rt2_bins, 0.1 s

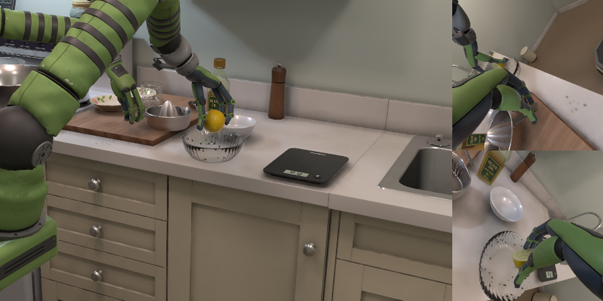R 717 -308 102, -14 -31 -94, 91 -42 0, 63, tips 15 1 146, 23 76 144, 6 82 145. L 748 -38 68, 24 -11 -97, 39 92 0, 19, tips 15 -24 147, 23 -57 144, 6 -59 144. Camera -873 -1063 605, 87 39 -31, 42 -91 4

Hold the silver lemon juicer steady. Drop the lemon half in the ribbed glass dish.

0 128 128 128 128 128 128 152 128 128 128 128 128 128 128 128 128 128 128 128 128 128 128 246 128 128 128 128 128 128 128 128 128
